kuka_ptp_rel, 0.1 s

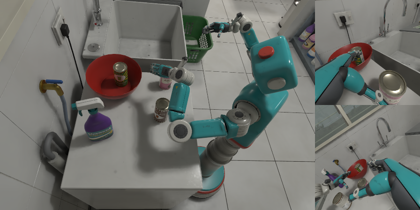R joints 70 50 -23 109 -83 59 -96, 375 -85 1135, -6 99 -13, 99 4 -12, 63, tips 10 -8 81, 14 69 82, 3 70 83, -8 70 80, -19 69 68. L joints 79 58 -51 118 52 -74 100, 427 140 1021, 40 -56 -72, -85 -53 -6, 63, tips 10 24 70, 14 -88 70, 3 -88 71, -9 -88 68, -20 -83 55. Torso joints 296. Camera 68 644 1676, 32 -44 -84, -71 -69 10

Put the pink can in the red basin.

L: PTP_REL {A1 1.14, A2 0.70, A3 -1.79, A4 0.41, A5 0.08, A6 0.78, A7 0.93}
